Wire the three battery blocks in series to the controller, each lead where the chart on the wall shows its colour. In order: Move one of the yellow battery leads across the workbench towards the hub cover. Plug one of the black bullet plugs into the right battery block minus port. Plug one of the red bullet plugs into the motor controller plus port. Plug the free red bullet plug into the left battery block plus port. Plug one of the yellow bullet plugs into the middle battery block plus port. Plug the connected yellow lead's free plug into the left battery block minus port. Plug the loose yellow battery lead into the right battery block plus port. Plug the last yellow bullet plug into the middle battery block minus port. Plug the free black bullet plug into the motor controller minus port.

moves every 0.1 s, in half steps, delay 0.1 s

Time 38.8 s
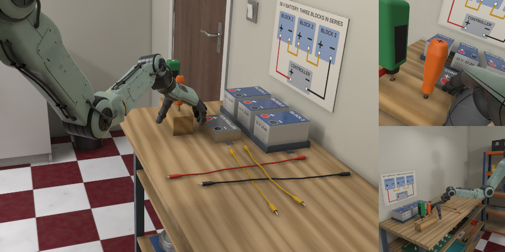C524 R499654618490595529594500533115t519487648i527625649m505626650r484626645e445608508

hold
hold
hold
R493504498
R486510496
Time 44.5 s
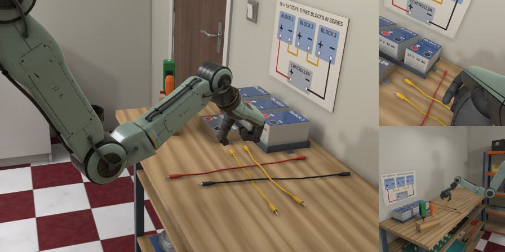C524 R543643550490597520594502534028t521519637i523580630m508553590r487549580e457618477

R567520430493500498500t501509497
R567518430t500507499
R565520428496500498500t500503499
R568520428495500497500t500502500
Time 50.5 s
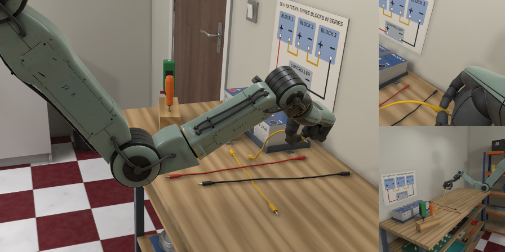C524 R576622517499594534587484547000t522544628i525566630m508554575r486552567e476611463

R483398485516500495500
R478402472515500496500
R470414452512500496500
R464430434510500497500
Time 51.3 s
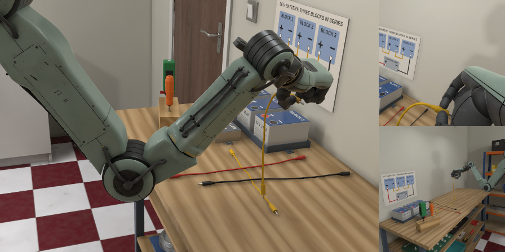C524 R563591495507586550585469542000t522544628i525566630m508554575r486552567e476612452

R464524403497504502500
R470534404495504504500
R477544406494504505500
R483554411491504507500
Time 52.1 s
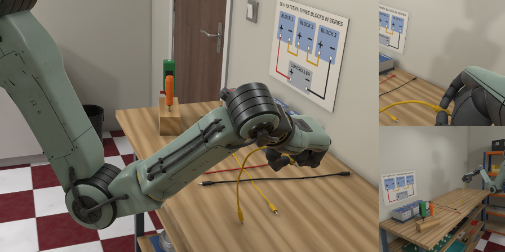C524 R555611455504591540590479538000t522544628i525566630m508554575r486552567e463619438

R513584442482506509500
R515586445482504509500
R515584445482504509500
R515586445481504508500
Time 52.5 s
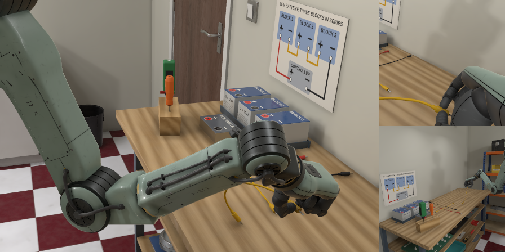C524 R557630442499596529592490537000t522544628i525566630m508554575r486552567e461619436

R515586448481504508500
R516588449482502509500
R516588452485500507500
R514588453490500503500
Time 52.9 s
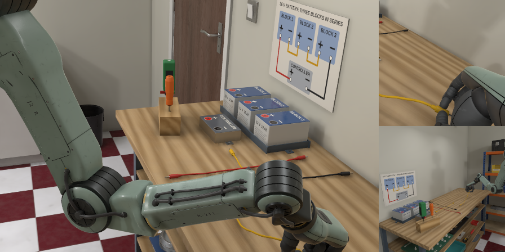C524 R561650430492598516593502537000t522544628i525566630m508554575r486552567e462618435

R511582463
R509570473
R505548483
R502528493
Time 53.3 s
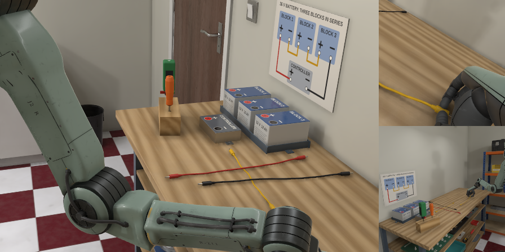C524 R563667422490599514593504537000t522544628i525566630m508554575r486552567e463617433

R502514499
Rt504517492i504483489
Rt503513495i502486492m500501498r500501499
Rt503509497i502490494
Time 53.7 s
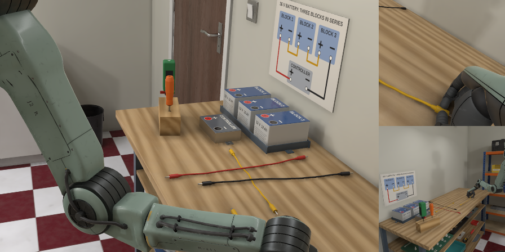C524 R563670422491599513593503537000t522543628i525566630m508554575r486552567e463618433

Rt502506497i501493496m500500499
Rt500502499i498497499m500499501r500499500
R500502500t499500499i499500500m500499502r500499501
R500500500i499501500
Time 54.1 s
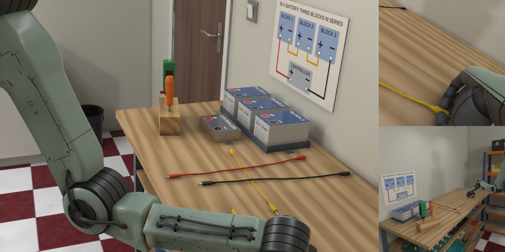C524 R563670422491599513593503536000t522542629i525566631m508554574r486552566e463618433

Rt500500499
Rt500500499i500501499
R500498500t501497499i500503499
R500492500t501492501i499509499m500499504r500499504
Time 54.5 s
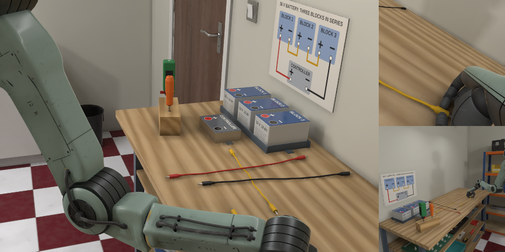C524 R563670422491599513593503536001t522541628i524569630m508554576r486552567e463618433

R500486500t500489502i498512500m500499507r501497507
R500474500t500494501i499508501m500501508r501497508
R500462500t500499500m500500507r500498507
R502456506m500500506r500500505
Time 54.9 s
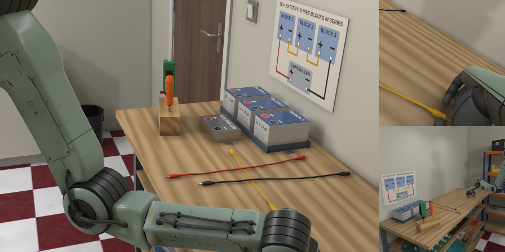C524 R563665422492599513593503536016t522532629i523580630m508553583r487548575e463618433

R504460515498498501500t500501500m500499505
R508476532500490503500r500500502
R514492553502482506500
R517504576503474508500
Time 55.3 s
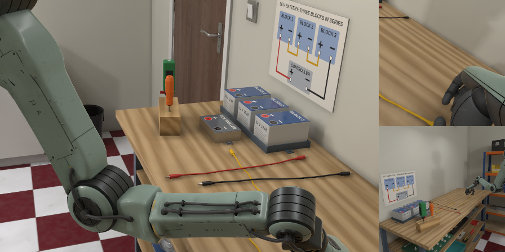C524 R564659427490599512591504541014t522533629i523580631m508552589r487548579e465617433

R516510592503468508500
R513512600503468508500
R508508601505468506500
R504506602505468506500
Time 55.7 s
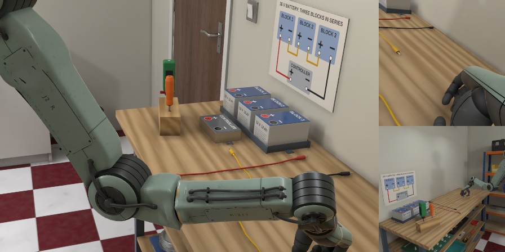C524 R567661447481598511579509561014t522533629i523580631m508552589r486548579e473613437

R498506601505468506500
R495506601505468506500
R490506600505468506500
R485502601505468506500
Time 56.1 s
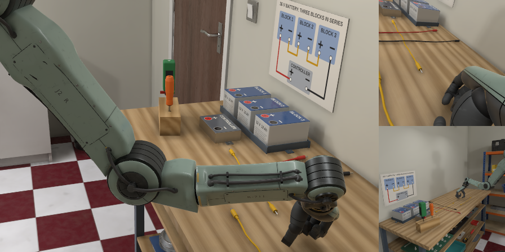C524 R565662469473596508560510579014t522533629i523580631m508552589r486548579e480609445

R481502599505468506500
R477500597505470506500
R473500598505470506500
R469498596505468506500
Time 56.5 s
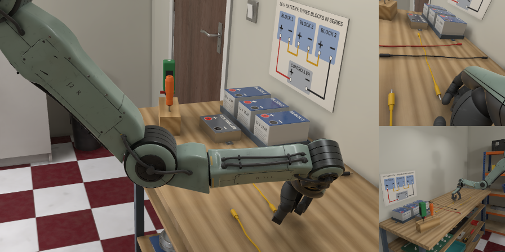C524 R560662491467594503539510592014t522533629i523580631m508552589r486548579e486605453

R465496594506468508500
R461496592506470508500
R457496590505470506500
R451494590503470508500
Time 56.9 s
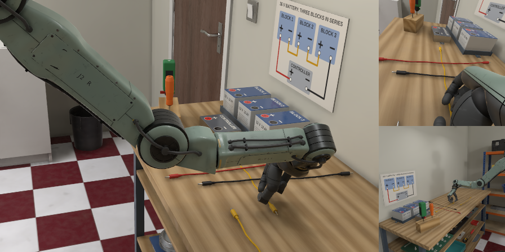C524 R552662512462592497514509599014t522533629i523580631m508552589r486548579e490600464

R449490587505470509500
R446492581506470508500
R449492574505472506500
R459492555505480506500
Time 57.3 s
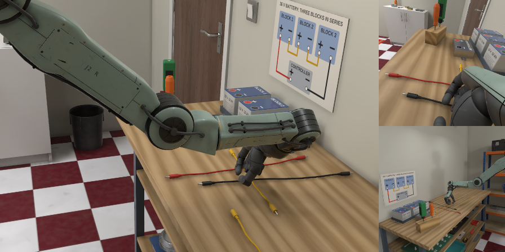C524 R540660530458590490490506599014t522533629i523580631m508552589r486548579e492596475

R473494534504488505500
R486498514
R495498504501498502500
hold
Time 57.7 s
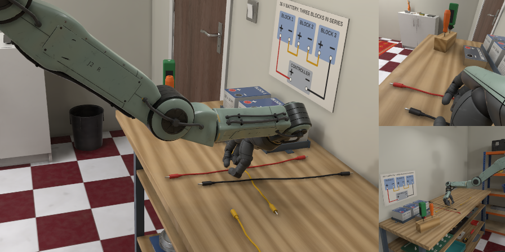C524 R534659537457589488482504598014t522533629i523580631m508552589r486548579e492593481

R502500499
hold
R494502499
R472514497500498500500
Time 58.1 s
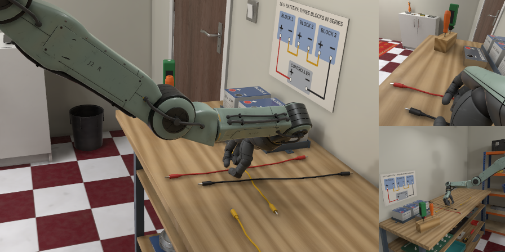C524 R534659537456589489481504598014t522533629i523580631m508552589r486548579e492593481

R448528492500494500500
R440540492498494501500
R445544492500494503500
R468540495
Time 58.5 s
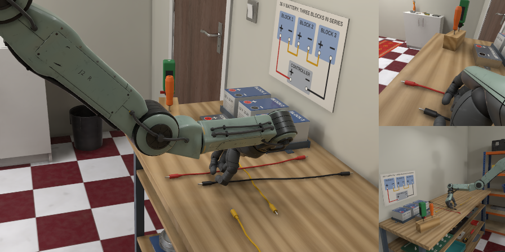C524 R524666535456589486478504597014t522533629i523580631m508552589r486548579e484602479

R489532499
R500516500
hold
R499510498
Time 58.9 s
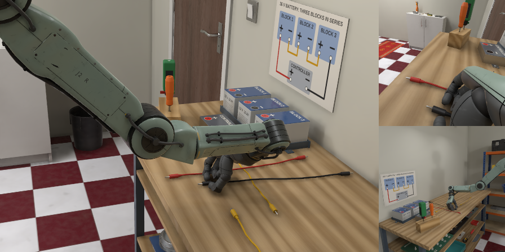C524 R521670535456589487477503597014t523533629i524579630m508552589r486548579e482603479

hold
Rt499501500
Rt499502500i499499501
Rt499505500i500496501
hold
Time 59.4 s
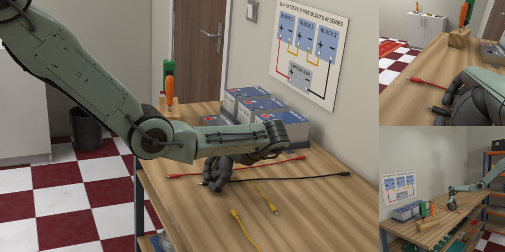C524 R521670535456589487477503597012t523534628i524579630m508552589r486548579e481604479

Ri500496501
Ri500496501
Ri500496501
Rt499502500i500496501
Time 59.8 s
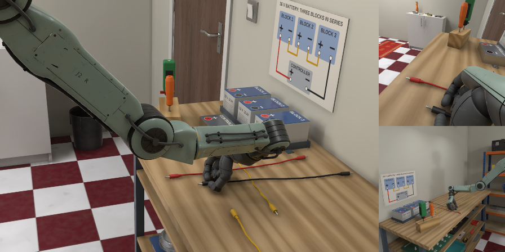C524 R521670535456589487477503597006t523538628i524574630m508552589r486548579e481604479

Rt499502500i500496501
Rt499503501i500496501
Ri500496501
Rt499503501i500496501
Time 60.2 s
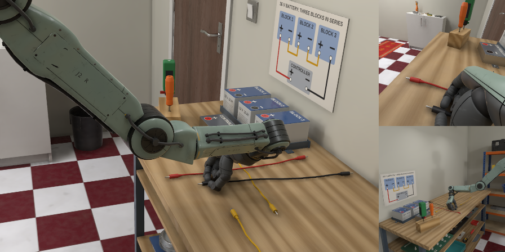C524 R521670535456589487477503597002t523540628i524569630m508552589r486548579e481604479

Rt499503501i500496501
Rt500503498i501497498
Rt501512494i502489494m500500497r500500497
Rt502519489i504483488m500500496r500500496
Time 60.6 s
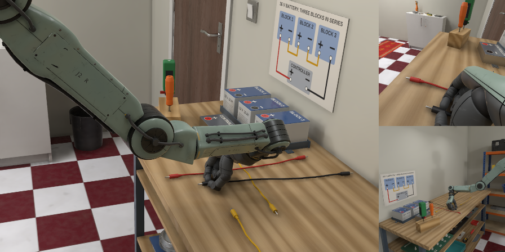C524 R521670535456589487477503597000t523542628i525567630m508552589r486548579e481604479

Rt502520489i504482489
Rt502521489i504481489m500500496r500500497
Rm500500496r500500497
Ri504481488m500500496r500500497
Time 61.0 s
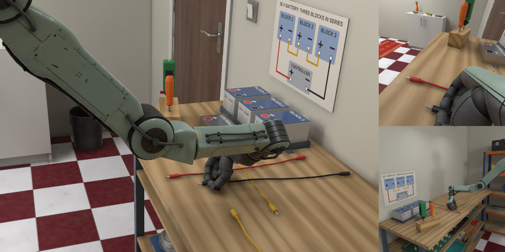C524 R521670535456589487477503597000t523543628i525567629m508552584r487548575e481604479

Rm500500496r500501497
Rm500500496r500501497
R499506498
R497496502m500501497r500501497
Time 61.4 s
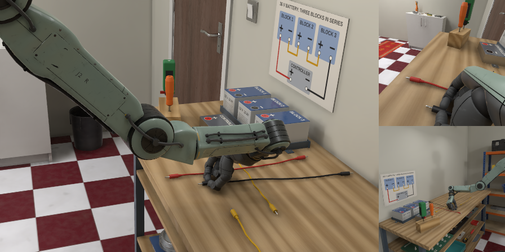C524 R521670535456589487477503597000t523543628i525567630m508553579r486549571e481604479

R494478512499500498500
R492456535501502492500t502518490i504482489m500501498r500501498
R487444554502504483500t502515492i503485491r500502498
R479444570503506478500t501513493i503487492m500501499
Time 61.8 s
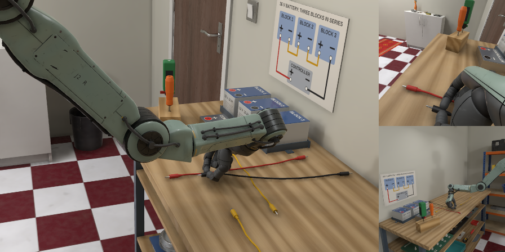C524 R520664540460591488478504597000t523543628i525567630m508554576r486551568e479606479

R478450579506508472500t502516491i504484490
R478460579509510470500t502518490i504482488
R479466573511512469500t502520488i504480486
R481468566512514467500
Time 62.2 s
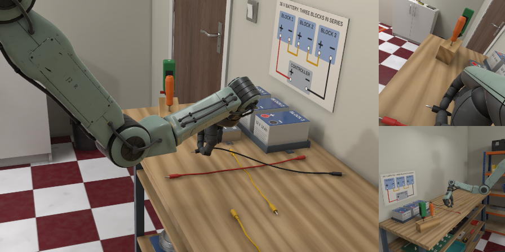C524 R516654557481598494486503599000t523543628i525567630m508555575r486552567e468611483

R483470562512514467500t503520488
R483472559512514470500
R485474558512514470500
R487476554514514469500
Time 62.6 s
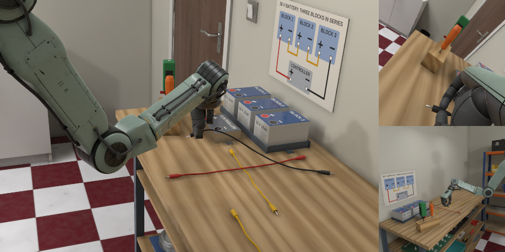C524 R513647571504600504497496600000t523543628i525567630m508555575r486552567e458616484

R487474551512516467500
R488474550512516467500
R490472549514516469500
R492474547512518470500
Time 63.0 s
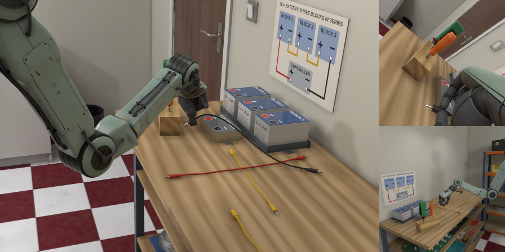C524 R511641583529595511507487599000t523543628i525567630m508555575r486552567e448619484

R493472546512518470500
R495470545511518469500
R498468542511518469500
R506462536511518469500
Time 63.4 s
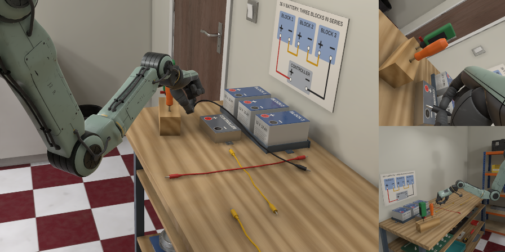C524 R511634594551585513516475596000t523543628i525567630m508555575r486552567e442620486

R513458526509520470500
R522458508510520471500
R531460491509520470500
R539468472508522471500
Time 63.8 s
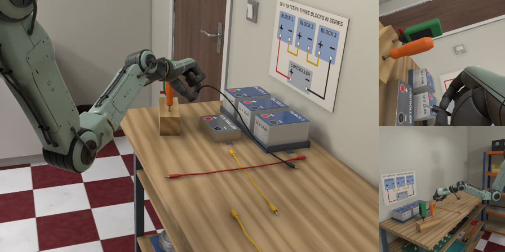C524 R515624598570571510523463590000t523543628i525567630m508555575r486552567e438620489

R541476458508522471500
R543480448505524471500
R549482443502524470500
R558486439499524470500
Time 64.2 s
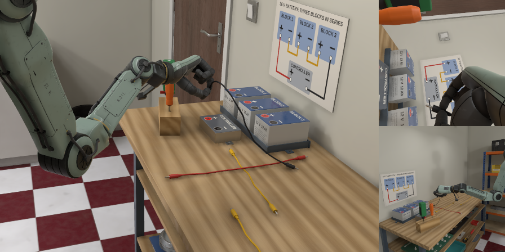C524 R525617588584554500529453583000t523543628i525567630m508555575r486552567e436621485

R569488435493522472500
R582492443489518476500
R592502455482514481500
R595516481476508486500
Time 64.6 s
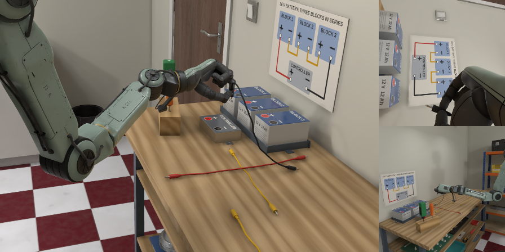C524 R542614575592536485532452582000t523543628i525567630m508555575r486552567e438622482

R593530508471502492500
R582540532468494498500
R568544548467490503500
R558544554468486508500
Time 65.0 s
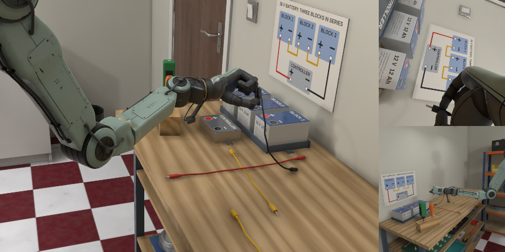C524 R561621578594526478529470591000t523543628i525567630m508555575r486552567e448617490

R551540554470484514500
R548538551474482515500
R544534549480484516500
R535528538487490513500
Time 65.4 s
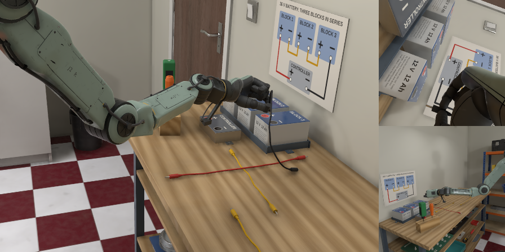C524 R573629590594529482521493598000t523543628i525567630m508555575r486552567e459607501

R524518527
R510510515
hold
R498500501501498502500t503518490i504481487
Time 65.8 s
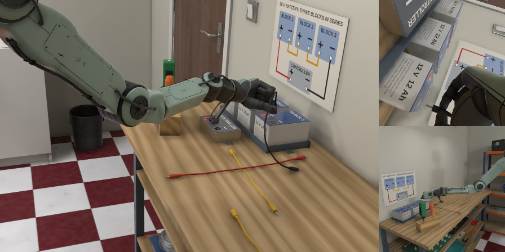C524 R577633595593532483518497598000t523543628i525567630m508555575r486552567e466598507

R500500500t502514493i503485490m500500499
Rt501510496i502489493m500500498r500501499
Rt501508497i502491495m500500499
hold
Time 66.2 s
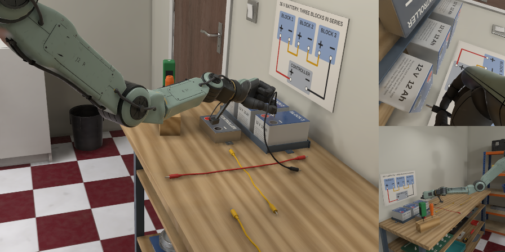C524 R577633595593533484518497598000t523543628i525567630m508555574r486553566e466599507

R500502500m500500501r500499501
R502512499498500504500
R502522499498500507500
R502520499499500506500
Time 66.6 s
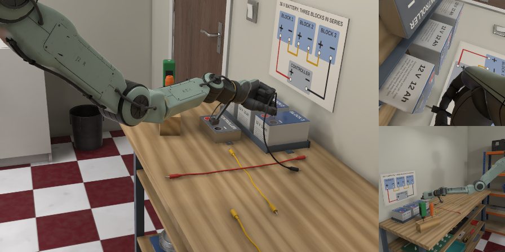C524 R577635595593534484518498598000t523543628i525567630m508555575r486552567e467598507

R500514500
R500506500
R502506499
R504508499t502511495i502489493m500500501
